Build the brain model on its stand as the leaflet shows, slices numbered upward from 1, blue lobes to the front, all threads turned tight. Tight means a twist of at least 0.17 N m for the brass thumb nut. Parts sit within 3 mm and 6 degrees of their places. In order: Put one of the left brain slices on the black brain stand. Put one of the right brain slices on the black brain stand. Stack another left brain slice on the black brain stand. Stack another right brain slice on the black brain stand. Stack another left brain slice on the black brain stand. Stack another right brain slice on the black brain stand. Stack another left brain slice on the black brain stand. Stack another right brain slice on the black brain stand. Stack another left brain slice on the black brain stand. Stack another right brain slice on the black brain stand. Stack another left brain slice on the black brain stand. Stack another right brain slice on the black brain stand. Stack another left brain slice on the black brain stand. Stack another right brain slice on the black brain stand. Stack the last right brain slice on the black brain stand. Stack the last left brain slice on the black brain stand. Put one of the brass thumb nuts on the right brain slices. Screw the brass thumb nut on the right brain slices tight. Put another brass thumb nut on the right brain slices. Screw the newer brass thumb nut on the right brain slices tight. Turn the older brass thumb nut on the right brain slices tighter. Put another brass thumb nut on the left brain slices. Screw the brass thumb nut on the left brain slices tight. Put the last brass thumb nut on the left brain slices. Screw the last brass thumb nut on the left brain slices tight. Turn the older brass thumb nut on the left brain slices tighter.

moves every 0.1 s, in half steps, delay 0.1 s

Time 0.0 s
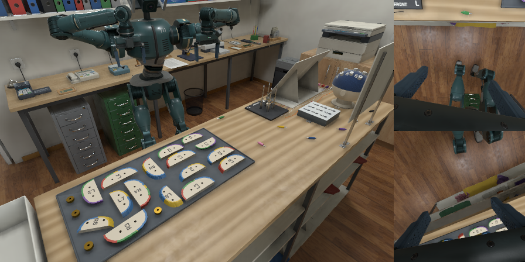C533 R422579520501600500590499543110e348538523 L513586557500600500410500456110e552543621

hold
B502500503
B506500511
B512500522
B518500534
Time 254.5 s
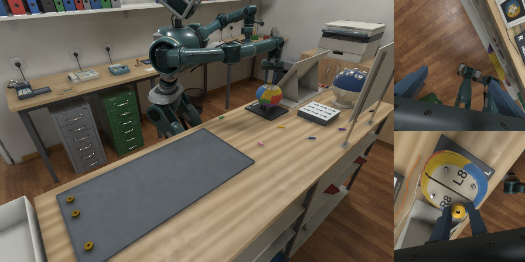C533 R602619552500600500400500502029e539566511 L581590634501600500488500401110e543559695

R500500500500382500500
R500500500500384500500
R500500498500384500500
R500500498500384500500
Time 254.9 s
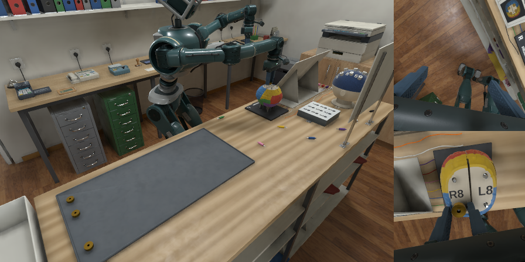C533 R602619552500600500436500423029e539567511 L581590634501600500488500401110e543559695

R500500500500384500500
R500500500500384500500
R500500500500384500500
R500500500500382502500
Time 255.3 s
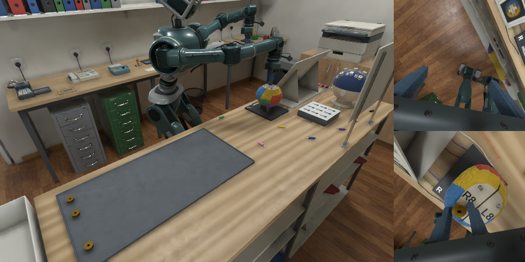C533 R602619552500600500520500402029e539567510 L581590634501600500488500401110e543559695

R500500500500382502500
R500500502500384500500
R500500500500384500500
R500500500500384500500
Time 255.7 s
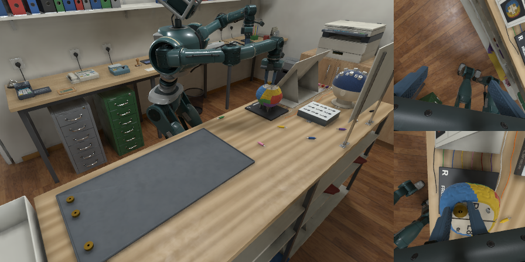C533 R602619552500600500589500455029e539568511 L581590634501600500488500401110e543559695

R500500500500384500500
R500500500500382500500
R500500500500382500500
R500500500500384502500
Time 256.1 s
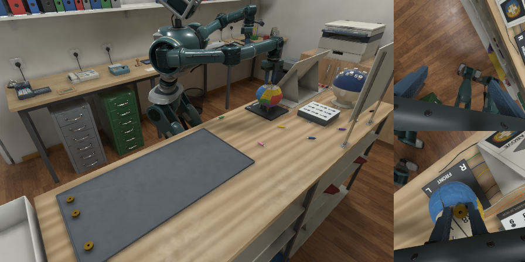C533 R602619552500600500591500541029e539568510 L581590634501600500488500401110e543559695

R502500500500384502500
R500500500500384500500
R500500500500384500500
R500500500500382500500
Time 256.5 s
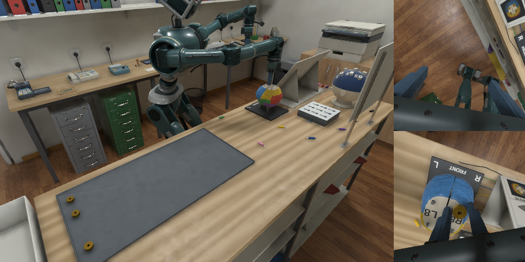C533 R602619552500600500525500597029e539568511 L581590634501600500488500401110e543559695

R500500500500390500500
R500500500500434500500
R500500500500478500500
hold
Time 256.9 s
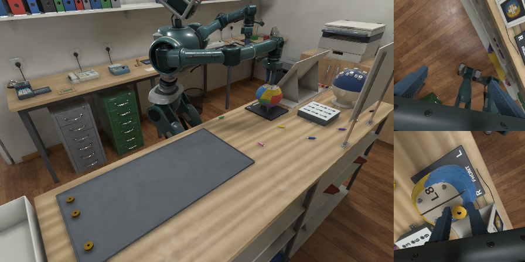C533 R602619552500600500463500593029e539569510 L581590634501600500488500401110e543559695

hold
R500500500500550500484
R500500500500600500500
R500500500500616500500
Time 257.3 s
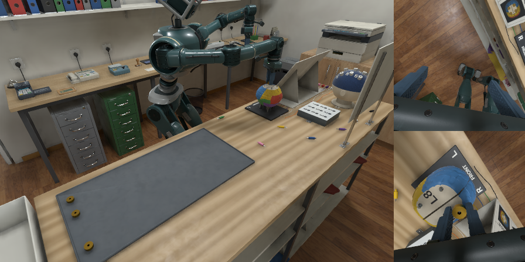C533 R602619552500600500487500599023e539569510 L581590634501600500488500401110e543559695

R500500500500616500500
R500500500500618500500
R500500500500618500500
R500500500500616500500
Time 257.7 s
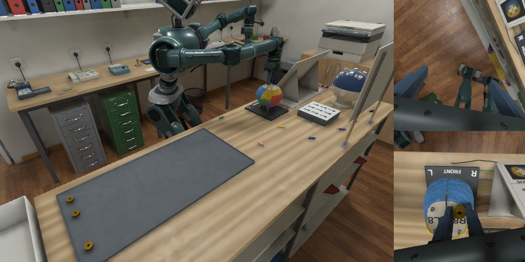C533 R602619552500600500570500572022e539568511 L581590634501600500488500401110e543559695

R498500498500616500500
R498500498500618500500
R498500498500618500500
R498500498500616500500
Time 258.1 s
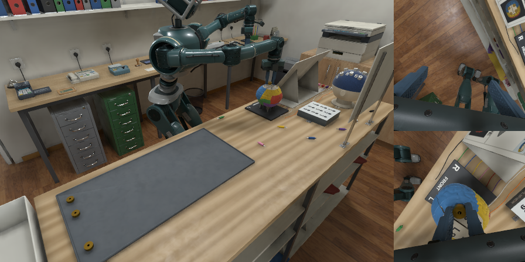C533 R602619552500600500600500490022e539568511 L581590634500600500488500401110e543559695

R496500498500616500500
R496500498500618500500
R496500498500618500500
R496502498500616500500
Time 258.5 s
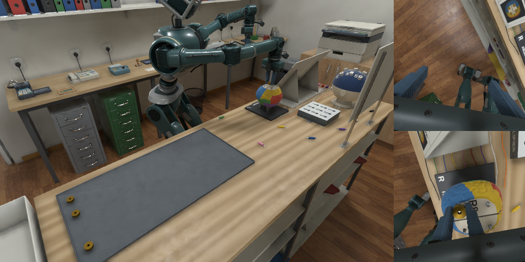C533 R602619552500600500554500416022e539568511 L581590634500600500488500401110e543559695

R494502498500616502500
R494502500500616502500
R494502500500616502500
R494502500500616502500
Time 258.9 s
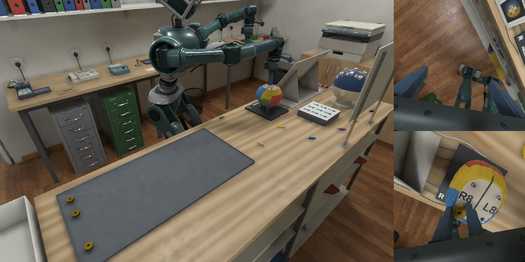C533 R602619551501600500469500405022e539567511 L581590634501600500488500401110e543559695

R494502502500618502500
R494502502500618502500
R494502502502616500500
R496502502502616500500
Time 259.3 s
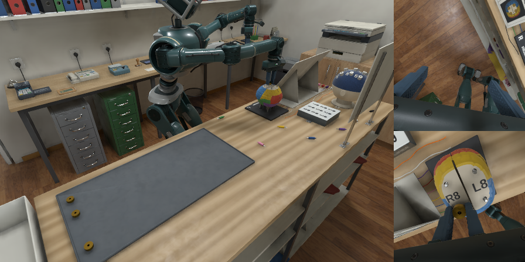C533 R602619551500600500406500466022e539567511 L581590634501600500488500401110e543559695

R496502502502616502500
R496502502502616502500
R496502502500608500500
R498502502500568500500
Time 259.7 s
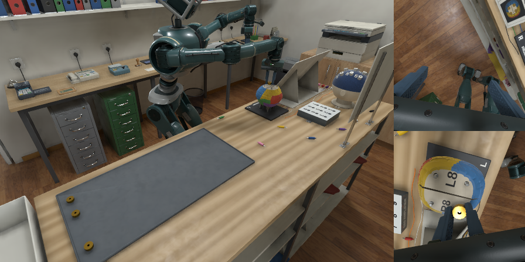C533 R602619551500600500414500551022e539566511 L581590634501600500488500401110e543559695

hold
hold
hold
R498502502500454500510
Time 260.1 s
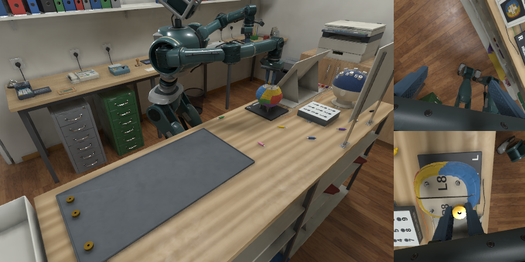C533 R602619551500600500425500567022e539566511 L581590634501600500488500401110e543559695

R498502502500408500507
R500500502500392500500
R500498500500392500500
R500500500500392500500
